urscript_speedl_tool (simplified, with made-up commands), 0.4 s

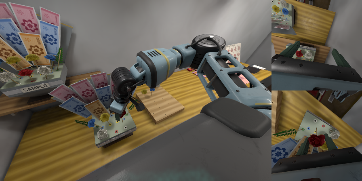R -74 380 261, -16 98 6, -34 0 -94, 51. L -535 79 200, 0 100 0, -90 -1 -43, 110. Base. Head -26 41. Camera 650, 0 66 75, 100 0 0

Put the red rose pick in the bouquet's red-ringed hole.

right: speedl(in_tool([-0.040, 0.081, 0.079, -0.03, 0.02, -0.17]), a=5)
right: rq_move(151)
left: speedl(in_tool([0.000, 0.000, 0.000, 0.00, 0.00, 0.00]), a=5)
left: rq_move(0)
set_base([0.000, 0.000, 0.000])
set_head([0.00, 0.00])
